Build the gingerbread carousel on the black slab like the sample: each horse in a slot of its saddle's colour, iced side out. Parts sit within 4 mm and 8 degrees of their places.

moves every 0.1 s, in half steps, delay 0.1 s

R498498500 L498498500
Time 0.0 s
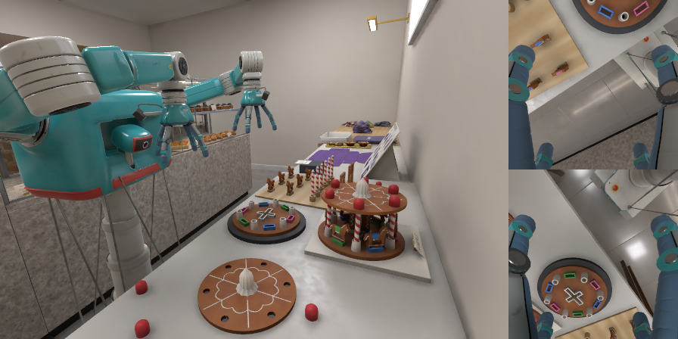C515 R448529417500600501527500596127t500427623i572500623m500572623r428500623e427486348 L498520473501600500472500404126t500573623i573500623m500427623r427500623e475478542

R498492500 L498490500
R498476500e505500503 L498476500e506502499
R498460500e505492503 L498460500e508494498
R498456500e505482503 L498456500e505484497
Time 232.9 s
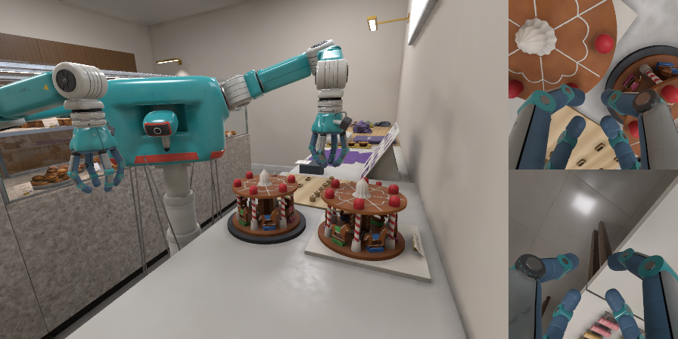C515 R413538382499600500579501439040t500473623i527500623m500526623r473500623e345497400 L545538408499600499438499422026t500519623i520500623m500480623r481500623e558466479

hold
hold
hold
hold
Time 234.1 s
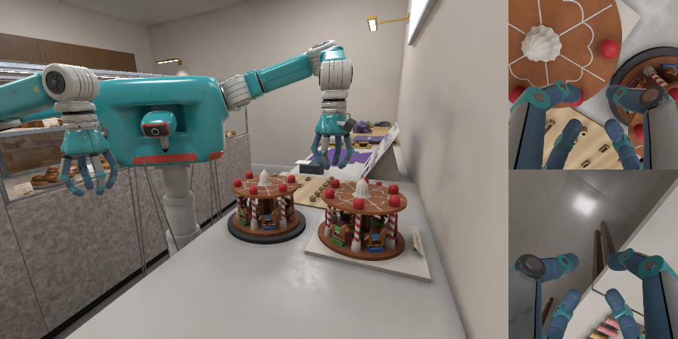C515 R412539380499600500579501438040t500473623i527500623m500526623r473500623e343497401 L549539410500600500438500421038t500526623i526500623m500474623r474500623e559467480

R499496506 L578502582505482495500
L582504581505478495500
R504498499 L581506577505478495500
L577508576505480493500
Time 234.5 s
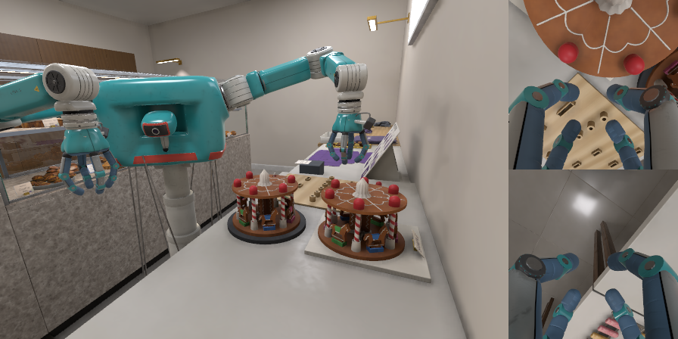C515 R411539381499600500578501438040t500473623i527500623m500526623r473500623e342497402 L566540427503600503450505414039t500526623i527500623m500473623r473500623e560468494

L580510580505478493500
L580512580503478493500
L579516576503478493500
R500498500 L576518574504480491500e495506534
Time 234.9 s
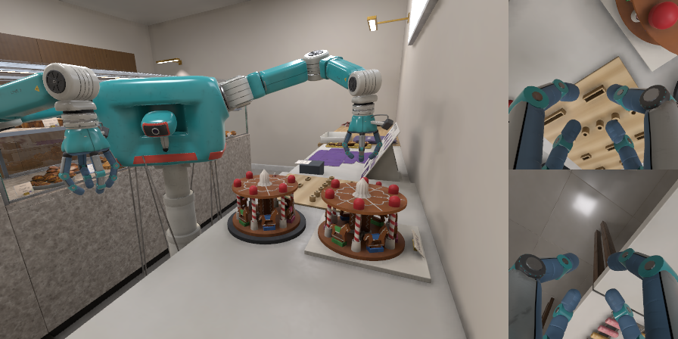C515 R411539382499600500578501438040t500473623i527500623m500526623r473500623e343497402 L583543443507600507464509407039t500526623i527500623m500473623r473500623e559469506

L576518574504480491500e496510529
L577518576502480491500
L579518576502478491500
L577518576502478491500
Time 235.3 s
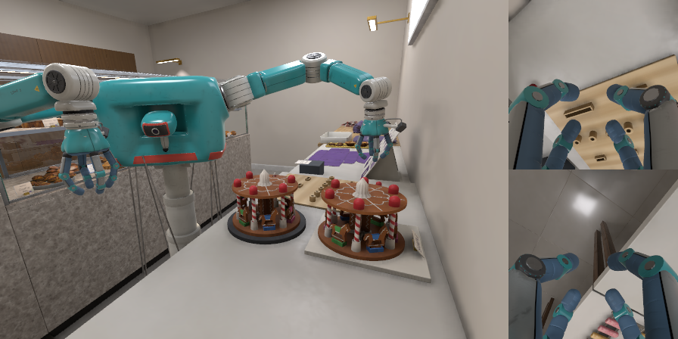C515 R411539381499600500578501438040t500473623i527500623m500526623r473500623e343497402 L600548459511599511480513403039t500526623i527500623m500473623r473500623e558470512

L577518576502480491500
L577518576502480491500
L576520574501484494500
L569522567501488496500
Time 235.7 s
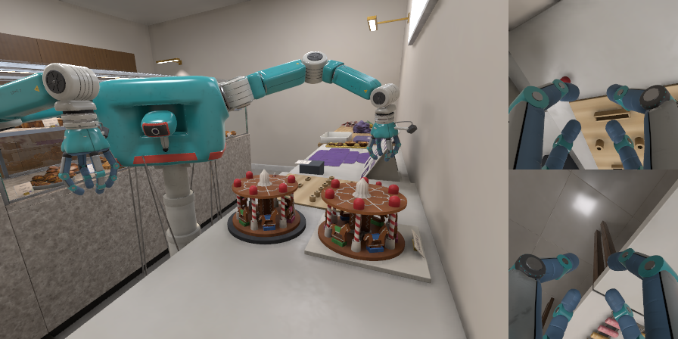C515 R411539381499600500578501438040t500473623i527500623m500526623r473500623e343497402 L617552476515598514495515401039t500526623i527500623m500473623r473500623e558470512

L551522549
L533520532500496498500
L515510515500498498500
hold
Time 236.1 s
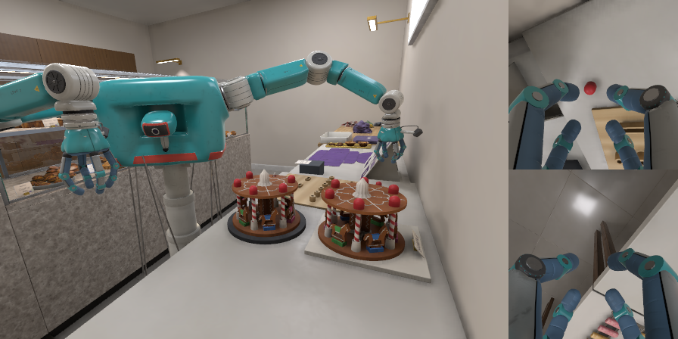C515 R411539381499600500578501438040t500473623i527500623m500526623r473500623e343497402 L627557485516598515500516401039t500526623i527500623m500473623r473500623e560471506

hold
hold
hold
hold
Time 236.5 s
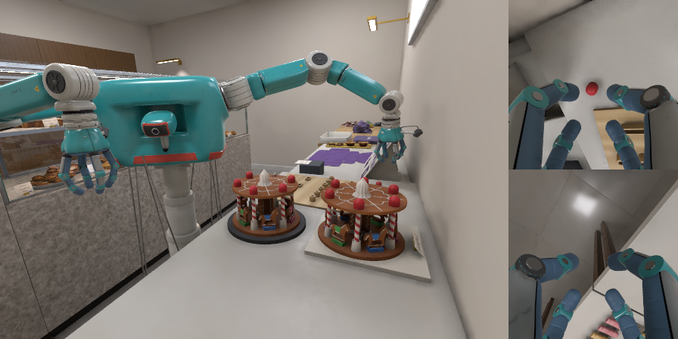C515 R411539381499600500578501438040t500473623i527500623m500526623r473500623e343497402 L627557485516597516500516401039t500526623i527500623m500473623r473500623e560472505

hold
L498500500
hold
hold
hold
